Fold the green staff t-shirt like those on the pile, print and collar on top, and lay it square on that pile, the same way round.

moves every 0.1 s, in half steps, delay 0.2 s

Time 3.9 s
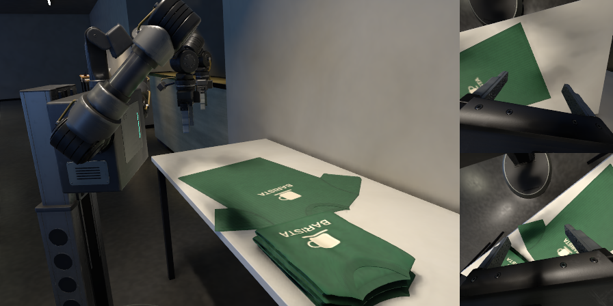C516 R463561538500600500500500600110e467481475 L468561659500600500501500600110e405483664

hold
B501500505
B502500516
L500500500 B504500532
L497500503 B505500548
B507500559
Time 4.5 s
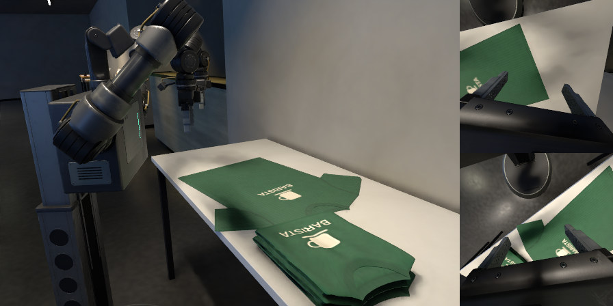C516 R464561542500600500496500600110e471481479 L463561662500600500496500600110e400483665

B508500566
R498500501 L498500501 B509501570
R500500500 B508501569
B508500564
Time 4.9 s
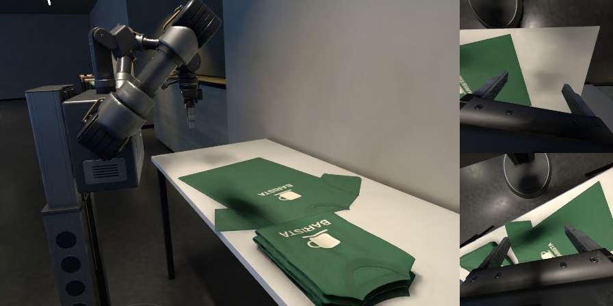C516 R463561560500600500474500597110e482481497 L436561677500600500474500597110e377483666

B507500555
B505500543
B503500528
L503498497 B502500513
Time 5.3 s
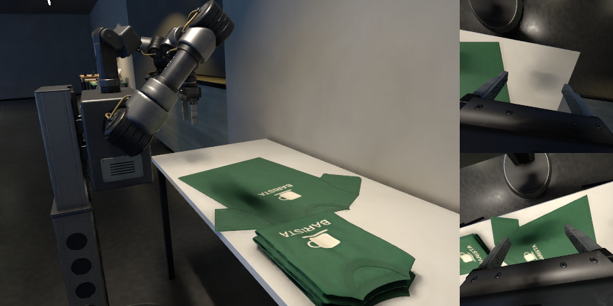C516 R461561571500600500461500592110e489481514 L417562683500600500461500592110e357483663

R501500496 L505498496
hold
hold
R500498500
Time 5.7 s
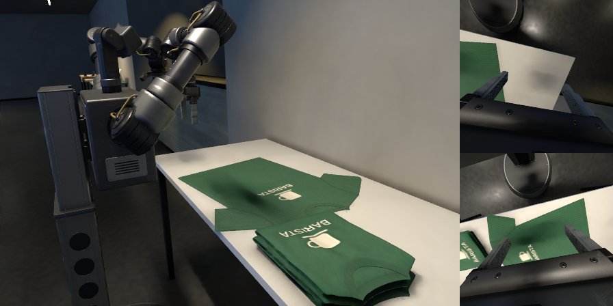C516 R460561572500600500458500591110e490481517 L414561684500600500459500591110e355483662

hold
hold
hold
R509498495500504500500 L505502496500504500500
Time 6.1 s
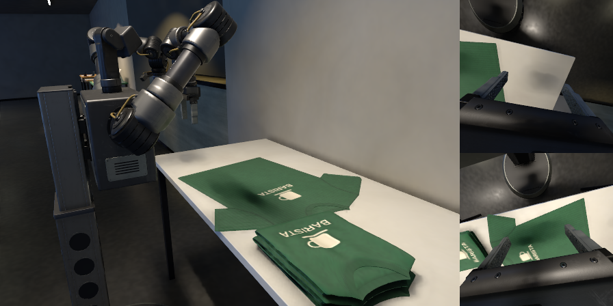C516 R460561572500600500459500591110e490481516 L414561684500600500459500591110e355483662

R516496489500508500500 L508506492500506500500
R527496484500512500500 L511510488500510500500
R536494480500516500500e507492467 L517512485500514500500
R545492475500520500500e504484455 L522514481500518500500
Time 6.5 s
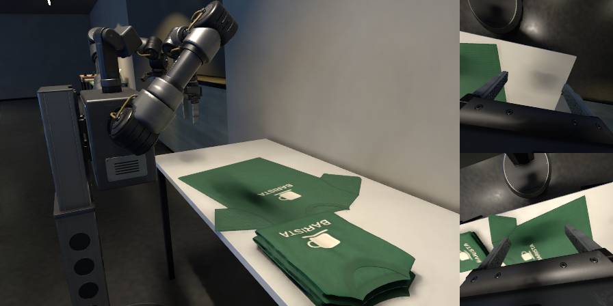C516 R464560570500600500463500593110e492481514 L416563682500600500463500593110e356483663

R551490469500524500500e509486450 L523518477500522500500
R558488463500528500500 L526520474500526500500
R565488459500532500500 L530524473500528500500
R570488455500534500500e509492437 L534526472500528500500
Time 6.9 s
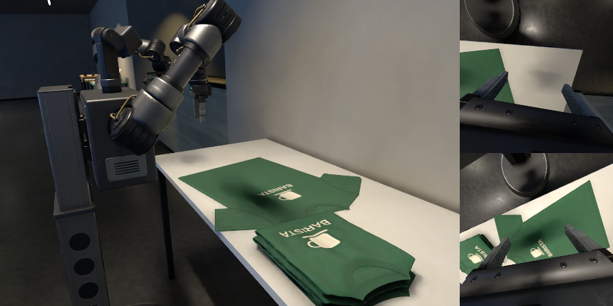C516 R474559564500600500479500598110e494479504 L420566678500600500477500597110e360484664

R570488453500532500500e501486437 L533526470500528500500
R565486450500532500500 L531524470499530498500
R563486449500532500500 L531524470499530498500
R564490449499532498500e497492447 L533524470499528498500
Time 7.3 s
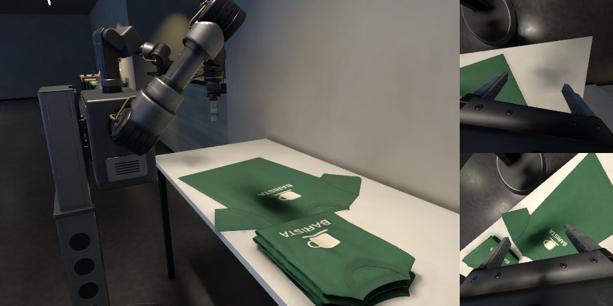C516 R488556555500600500503500600110e496478491 L427572672500600500498500600110e367483666

R566490448499534498500e489488447 L533524470500528500500
R564488447500534500500e494494450 L531524470500530500500e539510512
R561488445500532500500e493496454 L532526472500530500500e539518520
R561490443500532500500e488492456 L532526472500528500500e540516516
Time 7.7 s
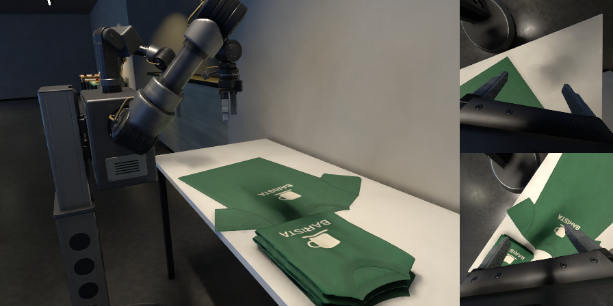C516 R503553542499600500530500595110e496477480 L435578665500600500522500597110e375484667

R561490443499532498500e491494459 L532526472499528498500
R560490441499532498500e498502463 L531524470499528498500e542510509
R560490439500532500500 L531524470500528500500e545518512
R559490438498532501500 L531524470500530500500e546518510
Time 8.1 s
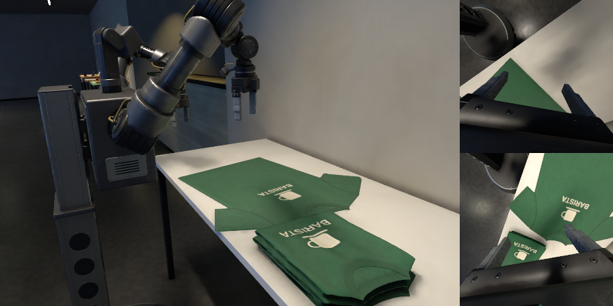C516 R514551532500600500549500587110e495476470 L441582660500600500539500592110e384486670

R559490436498534501500 L534526472500530500500e548518509
R557490436499532498500e488496472 L532526472500528500500e547520512
R556492434499532498500e485494475 L531526470500528500500e547526514
R556490432499532498500e492498479 L531524470499528498500e546526510
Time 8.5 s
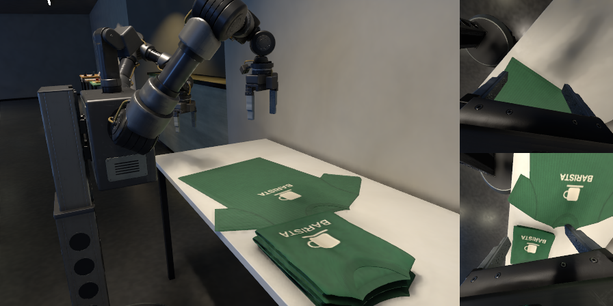C516 R528549517500600500570500571110e494477463 L448589653500600500560500580110e394490672

R553492431500532500500e499504482 L532524472499528498500e547520503
R550494436500530500500e501506483 L530522473500526500500e544520502
R546494441498528499500e503506489 L526520476500524500500e541524505
R538494450498522499500 L521518479498520501500e532520503
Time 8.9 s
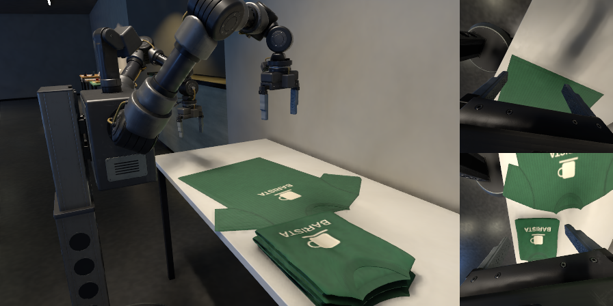C516 R538548505499600501583500556110e493478459 L454593648500600501573500568110e404495673

R528494459500518500500 L517514485500516500500
R520496469500514500500 L512510490500512500500
R516498475499510498500 L508506492500510500500
R509500487 L505504495
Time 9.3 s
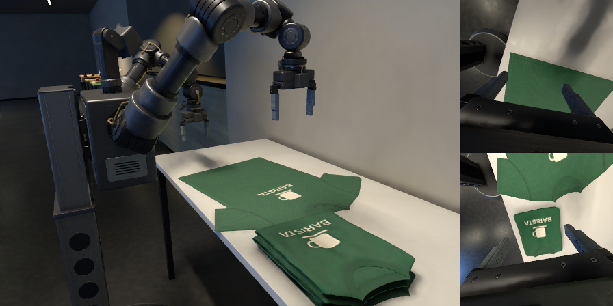C516 R545547495500600500590500543110e494479458 L458596644500600500581500558110e411497673

R503498495500502500500
L500500500
R499500502
hold
